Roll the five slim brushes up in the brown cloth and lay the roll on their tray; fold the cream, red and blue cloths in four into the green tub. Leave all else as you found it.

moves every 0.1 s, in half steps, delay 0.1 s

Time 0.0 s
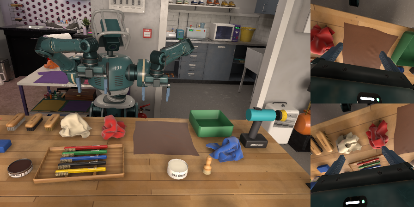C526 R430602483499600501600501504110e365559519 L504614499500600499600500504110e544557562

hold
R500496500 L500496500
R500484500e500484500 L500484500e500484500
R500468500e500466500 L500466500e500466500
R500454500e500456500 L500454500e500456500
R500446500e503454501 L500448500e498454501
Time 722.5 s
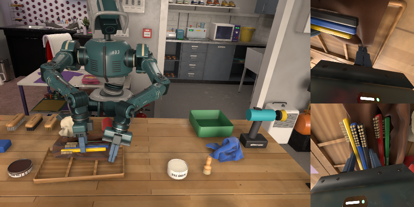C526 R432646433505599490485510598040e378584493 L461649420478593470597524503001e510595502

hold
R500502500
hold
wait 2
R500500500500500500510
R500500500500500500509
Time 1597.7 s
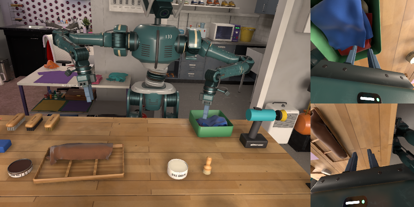C526 R426613484519597484497517598030e371553552 L570633492495598483466483407033e630574550

L501508497
L501518497
L500526496
L499530494501500502500
L500530496e496506495
L500526496e498502495
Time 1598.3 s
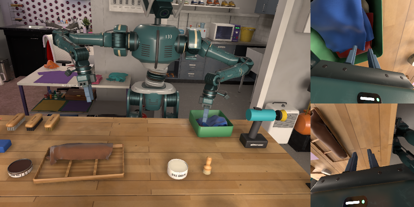C526 R426613484519597484497517598030e371553552 L570638491494599484467483407033e629576550

L500520496
L500514496
L500508500
hold
L500500500
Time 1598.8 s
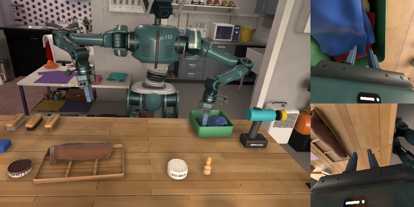C526 R426613484519597484497517598030e371553552 L570643490494598484467483407033e629577549

L500500500500500500493
hold
hold
hold
L500500500500500500494
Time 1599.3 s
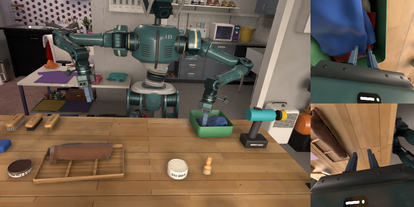C526 R426613484519597484497517598030e371553552 L570643491494598484467483407026e629577549

hold
L500500500500500500493
hold
hold
hold
L499498498500500500496
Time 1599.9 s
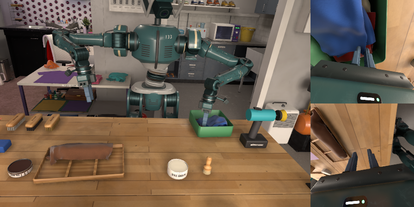C526 R426613484519597484497517598030e371553552 L570643491494598484467483407013e629577549

hold
L500500500500500500497
hold
hold
hold
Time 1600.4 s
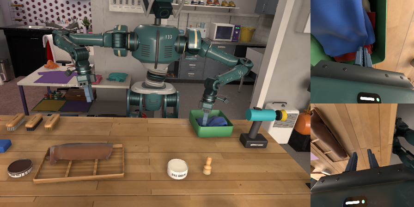C526 R426613484519597484497517598030e371553552 L570643491494598484467483407003e629577549

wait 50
L501498497502498499500
L502496495505492498500
L504494494508488499500
L503494492510486498500
L501494493510486498500
L503496492510486498500
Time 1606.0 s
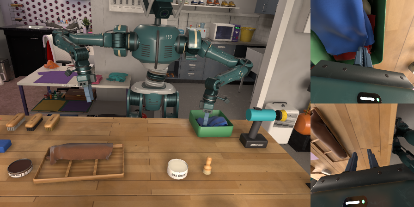C526 R426613484519597484497517598030e371553552 L571642489496599489474488404003e627578546

L503496492509488496500
L503498492510486498500
L503500492510486498500
L503500492510486498500
L505500491511488500500
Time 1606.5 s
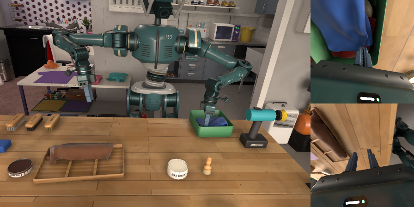C526 R426613484519597484497517598030e371553552 L571641487499600498486498401003e624579542

L503500492511488500500
L503502492510488498500
L503502492511488500500
L505500491509488500500
L503500492508490499500
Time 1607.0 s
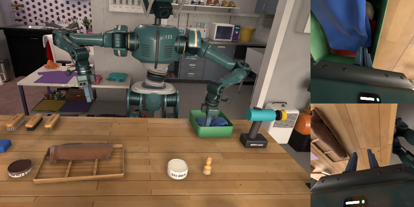C526 R426613484519597484497517598030e371553552 L572641485500600508498508400003e621580537

L500502496506494499500
hold
L500500500
hold
hold
L500500500500500500504
